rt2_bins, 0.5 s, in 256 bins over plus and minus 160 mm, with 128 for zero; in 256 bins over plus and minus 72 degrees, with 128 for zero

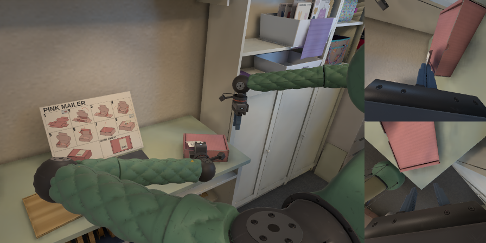R 815 -264 154, -14 7 -99, 89 -42 -16, 43. L 763 -18 125, 92 -36 -16, -15 6 -99, 0. Base. Camera -66 473 782, 78 -39 -49, -42 -91 4

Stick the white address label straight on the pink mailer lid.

0 128 128 128 128 128 128 155 151 64 125 128 128 114 255 128 128 128
